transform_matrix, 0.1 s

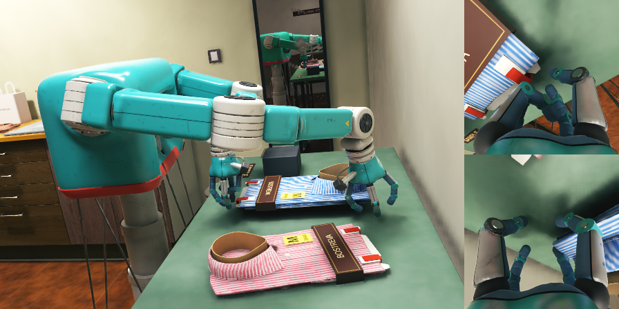R 618 -163 884, 21 14 -97, 7 98 16, 55, tips 0 -34 123, 35 0 123, 0 34 123, -35 0 124. L 275 -93 898, 1 0 -100, -11 -99 0, 31, tips 0 22 123, -17 0 79, 0 -22 123, -17 0 123. Base. Camera 405 -1102 1302, -10 96 -27, 99 7 -13
right matrix: -0.975 0.072 0.210 0.618 0.103 0.984 0.142 -0.163 -0.197 0.160 -0.967 0.884; gripper: 0.055; thumb: 0.000 -0.034 0.123; index: 0.035 0.000 0.123; middle: 0.000 0.034 0.123; ring: -0.035 0.000 0.124
left matrix: 0.994 -0.106 0.006 0.275 -0.106 -0.994 0.001 -0.093 0.006 -0.002 -1.000 0.898; gripper: 0.031; thumb: 0.000 0.022 0.123; index: -0.017 0.000 0.079; middle: 0.000 -0.022 0.123; ring: -0.017 0.000 0.123
base: 0.000 0.000 0.000

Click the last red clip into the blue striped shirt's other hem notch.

right matrix: -0.975 0.071 0.210 0.617 0.103 0.984 0.143 -0.163 -0.197 0.161 -0.967 0.885; ring: -0.035 0.000 0.123
left matrix: 0.994 -0.107 0.006 0.278 -0.107 -0.994 0.000 -0.101 0.006 -0.001 -1.000 0.895
base: 0.000 0.000 -0.001
